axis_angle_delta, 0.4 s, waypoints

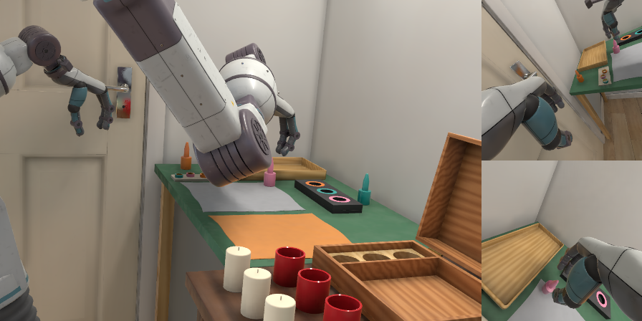R 755 -30 906, 0 -1 -100, 95 -30 0, 44, tips 21 26 153, 33 90 155, 9 91 155. L 428 327 930, 14 2 -99, -99 -8 -14, 58, tips 22 -19 153, 30 -97 155, 6 -97 155. Base. Camera -432 -942 1198, 74 64 -22, 66 -74 8

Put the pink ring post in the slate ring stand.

right position: 0.0 0.0 -4.8; rotation: 0.00 0.08 1.00 0.5; gripper: 4.5; thumb: 0.0 0.0 0.0; index: 0.0 0.0 0.0; middle: 0.0 0.0 0.0
left position: 0.0 0.0 0.0; gripper: 5.8; thumb: 0.0 0.0 0.0; index: 0.0 0.0 0.0; middle: 0.0 0.1 0.0
base: 0.0 0.0 0.0
